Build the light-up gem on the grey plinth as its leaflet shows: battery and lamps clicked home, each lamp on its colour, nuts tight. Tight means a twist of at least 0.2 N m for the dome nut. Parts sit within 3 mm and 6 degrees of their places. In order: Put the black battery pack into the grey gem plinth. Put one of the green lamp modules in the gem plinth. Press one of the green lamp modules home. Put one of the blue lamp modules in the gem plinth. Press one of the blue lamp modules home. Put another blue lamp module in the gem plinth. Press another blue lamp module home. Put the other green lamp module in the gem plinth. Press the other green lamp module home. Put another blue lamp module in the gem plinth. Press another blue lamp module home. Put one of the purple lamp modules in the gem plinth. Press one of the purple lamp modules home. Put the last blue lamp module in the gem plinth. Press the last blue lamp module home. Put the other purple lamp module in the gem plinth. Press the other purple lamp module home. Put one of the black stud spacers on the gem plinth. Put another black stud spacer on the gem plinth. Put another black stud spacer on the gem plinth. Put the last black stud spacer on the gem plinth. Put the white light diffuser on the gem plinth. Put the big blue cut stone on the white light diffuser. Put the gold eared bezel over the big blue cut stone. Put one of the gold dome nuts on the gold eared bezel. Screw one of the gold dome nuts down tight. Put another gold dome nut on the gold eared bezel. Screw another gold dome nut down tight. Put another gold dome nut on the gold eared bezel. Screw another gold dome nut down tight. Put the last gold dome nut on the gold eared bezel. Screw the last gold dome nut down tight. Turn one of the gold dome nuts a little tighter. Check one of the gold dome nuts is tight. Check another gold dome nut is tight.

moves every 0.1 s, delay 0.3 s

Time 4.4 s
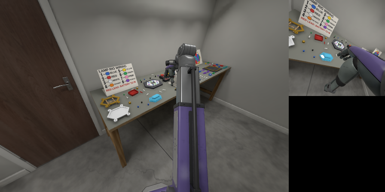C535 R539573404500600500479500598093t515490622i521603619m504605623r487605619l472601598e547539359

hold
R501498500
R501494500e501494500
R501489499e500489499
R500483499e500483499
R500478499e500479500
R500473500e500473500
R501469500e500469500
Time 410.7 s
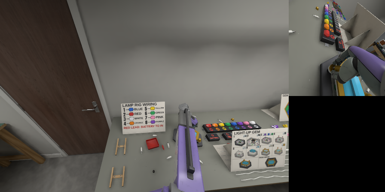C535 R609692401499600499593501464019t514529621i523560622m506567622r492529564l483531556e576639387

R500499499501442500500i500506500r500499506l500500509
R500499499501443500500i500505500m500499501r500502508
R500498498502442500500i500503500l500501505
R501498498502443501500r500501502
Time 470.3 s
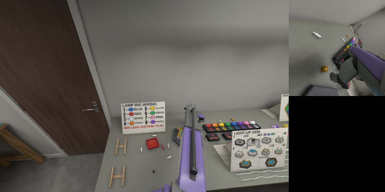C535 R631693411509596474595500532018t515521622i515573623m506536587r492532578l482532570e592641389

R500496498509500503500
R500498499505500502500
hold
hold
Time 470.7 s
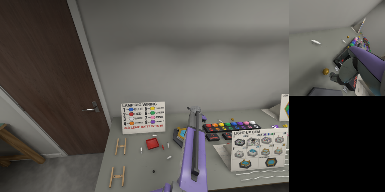C535 R631690411502600496595500533018t515521622i515573623m506536587r492532578l482532570e594638378

hold
Rt500499500i500502500
Rt500493501i501509500m499506511
Rt500482502i502519499m498525529
Rt500477501i505525496m498547534
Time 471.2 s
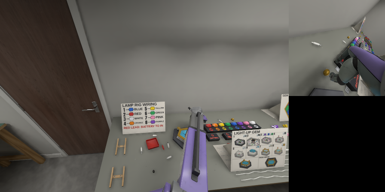C535 R631690411500600500595500533018t515521622i515573623m506536587r492532578l482532570e595637376

R500499499t500478499i506521496m501555524
Rt500484498i506513497m502541510
Rm502526500
hold
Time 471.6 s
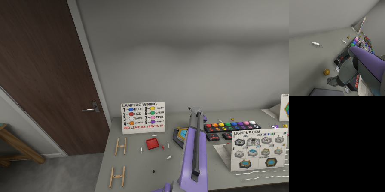C535 R631690411500600500595500533065t515502624i518595621m504569619r492532578l482532570e595637376

Ri501500500m500506499
R500500500500498500500t500503500i501497501m500496500
R500500499500495500500t500507500i500494502m500491500
R500501499500491500500t500510500i500491503m500488500
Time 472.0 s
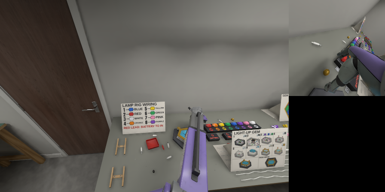C535 R631690411500600500595500533093t515490622i523604619m506604623r492532578l482532570e595637376

R500501499500486500500t500511500i500491503m500489500
R500502498500481500500t500511500i500490502m500489500
R500502498500479500500t500511500i500490501m500489500
R499502498500478500500t500510500i500489501m500489500
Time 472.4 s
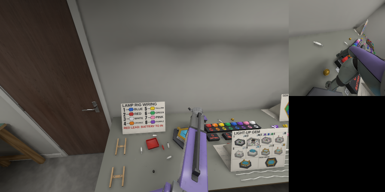C535 R631690411500600500592500540082t515498622i524596621m506594623r492532578l482532570e595638375

R500502499501478500500t500508500i500489500m500489500
R500502499501478500500t500506500i500489500m500495500
R500503498501478500500t500505500i500497500m500495500
R500504498500479500500t500506500i500497500
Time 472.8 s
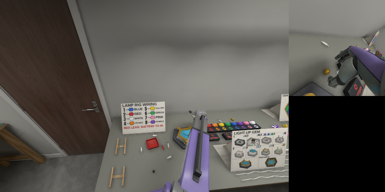C535 R631692411500600499577500564056t515511622i524583623m506581623r492532578l482532570e599638370

R500506498500479500500t500498500i500498500
R500509499500482500500t500502499i500493499m500496499r500499497l500500498
R499512499500487500500t500499500i500498500m500500499r500500499l500500501
R499511499500493501500t500504500m500501500l500500501
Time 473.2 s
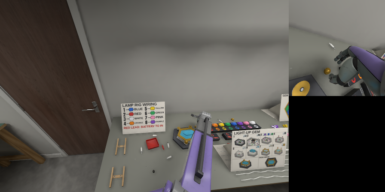C535 R631693410500600500555500583042t515518622i524576623m506574623r492532578l482532570e604640365

R500506499i500501500m500500501
Rt500508499i500497500m500497500r500499498l501500498
Rt500501500i500501500m500501500r499500500l501500500
Rm500502500
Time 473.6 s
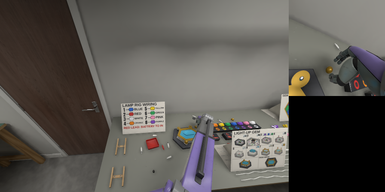C535 R631697410500600500542500591040t515519622i524574623m506574622r492532578l482532570e608643363

Rt500498500i500502500r500500501
hold
hold
hold
R500505500
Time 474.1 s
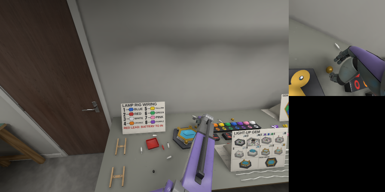C535 R631698410500600500542500591038t515521622i524574623m506574623r491531578l482532570e609644363

R499511500501500499500
R499518500
R499520500
R500518500
R500513499
R500507499
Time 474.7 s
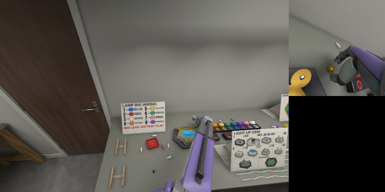C535 R631701410500600500541499591038t515521622i524574623m506574623r492531578l482532570e608647363

hold
hold
hold
Rt500503500i500497500m500497500
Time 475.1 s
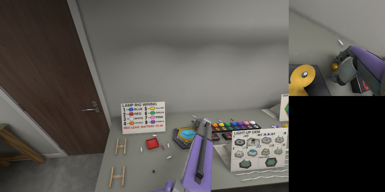C535 R631707410500600501542499591038t515521622i524574623m506574623r492531578l482532570e608652363

Rt500507500i500494500m500493500
Rt500510500i500491500m500490500
Ri500491500m500492500
Rt500504499i500498499m500498499r500500499
Rt501508497i499496499m500496498r500499496l501500497
Rt501511497i499495499m500495498l502499496
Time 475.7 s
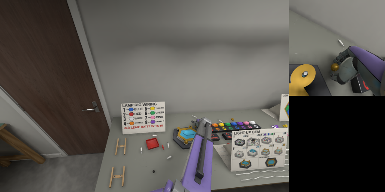C535 R631707410500600501542499591027t515526622i524568623m506568623r492531578l482532570e608652363

Rt501510497r500499496
R499496500i499494499m500494499r500499496l502499496
R499490500t500510497m500494498r500499496l501499496
R496482498500496500500r500499496l501499496
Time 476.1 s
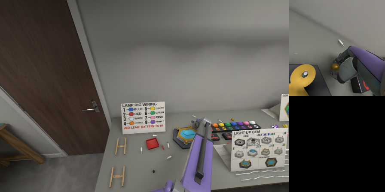C535 R631707410500600501542499591019t515531621i523565623m506565622r492531576l482532568e608652363

R491475496500490500500r500499496l501499496
R485473493500484500500t501510497r500499496
R482475492500481500500r500499496
R481479492500480500500r500499496l500501499
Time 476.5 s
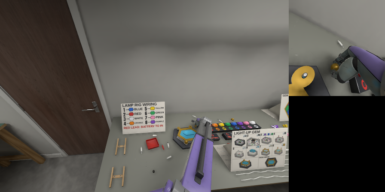C535 R631704410500600501540499591018t515531621i523564623m507564623r492530572l484530563e608649363

R481481492500479500500
R481481492500479501500r500500496l500501499
R482481491500479501500
R481482491500479501500
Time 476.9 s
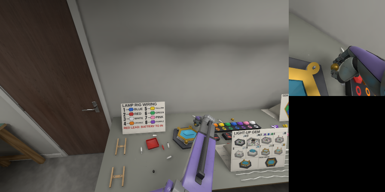C535 R625695407501600501518499598018t515531621i523564623m507564622r492528568l484530559e608641359

R481482491500479500500r500500497l500501499
R481484492499480500500
R482487492499480500500
R485493494500483501500
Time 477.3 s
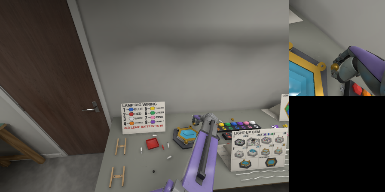C535 R618689405501600501494499600018t515531621i523564623m507564622r492528566l483530558e608636357

R489501495500488501500
R494505497500494501500
hold
hold
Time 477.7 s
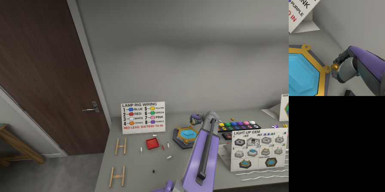C535 R611683402501600501465500594018t515531621i523564623m507564622r492528564l483531556e608631357

hold
hold
hold
hold
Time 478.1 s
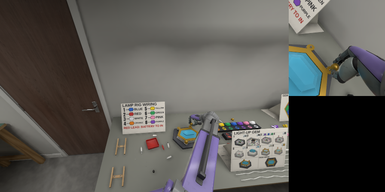C535 R609684401500600501461499592018t515531621i523564623m507564622r492528564l483531556e608633357

R500505499499499500500
R500510499
R500513499499500500500
R500510499
R500508499
R500506499
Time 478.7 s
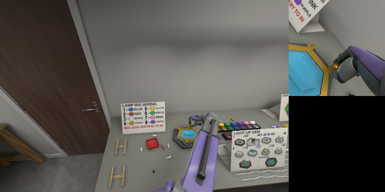C535 R609687401500600500460500592018t515531621i523564623m507564622r492528564l483531556e608634357

hold
hold
hold
hold
